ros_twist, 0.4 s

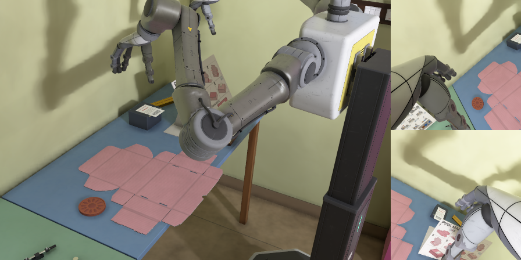R 563 17 546, 0 0 -100, 100 0 0, 104, tips 9 -10 133, 25 112 135, 7 113 135, -11 113 131. L 454 481 544, 0 0 -100, -100 0 0, 104, tips 9 10 133, 25 -112 135, 7 -113 135, -11 -113 131. Base. Camera -369 1346 1051, 49 -71 -51, -81 -59 3

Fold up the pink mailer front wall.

right_twist: {linear: {x: -0.002, y: 0.002, z: 0.001}, angular: {x: 0.00, y: 0.00, z: 0.00}}
right_gripper: {position: 0.104}
right_thumb: {thumb_x: 0.000, thumb_y: 0.000, thumb_z: 0.000}
right_index: {index_x: 0.000, index_y: 0.000, index_z: 0.000}
right_middle: {middle_x: 0.000, middle_y: 0.000, middle_z: 0.000}
right_ring: {ring_x: 0.000, ring_y: 0.000, ring_z: 0.000}
left_twist: {linear: {x: -0.002, y: 0.002, z: 0.000}, angular: {x: 0.00, y: 0.00, z: 0.00}}
left_gripper: {position: 0.104}
left_thumb: {thumb_x: 0.000, thumb_y: 0.000, thumb_z: 0.000}
left_index: {index_x: 0.000, index_y: 0.000, index_z: 0.000}
left_middle: {middle_x: 0.000, middle_y: 0.000, middle_z: 0.000}
left_ring: {ring_x: 0.000, ring_y: 0.000, ring_z: 0.000}
cmd_vel: {linear: {x: -0.080, y: 0.247}, angular: {z: 0.174}}
